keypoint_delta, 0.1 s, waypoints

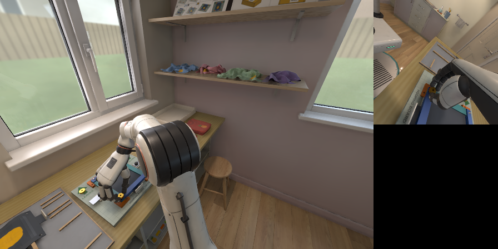R -298 586 412, -2 100 1, -53 0 -85, 15, tips 22 48 176, 34 86 178, 9 83 177, -14 61 80, -31 59 72. Base. Camera 1452, 0 49 87, 100 0 0

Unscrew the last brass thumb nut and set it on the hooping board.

R499502502500499494507499500t500499500i499500500m500500500r500500500l501499501 B500500500
